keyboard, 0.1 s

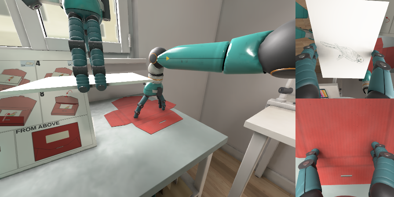R 12 222 446, -12 98 17, 81 0 58, 126, tips 0 -75 145, 12 74 146, -12 75 146. L -110 30 221, 0 100 -1, -39 1 92, 126, tips 0 77 144, 12 -76 146, -12 -76 146. Base. Head 0 20. Camera 969, 0 34 94, 100 0 0

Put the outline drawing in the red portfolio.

R> d4 s7 x1 L> x5
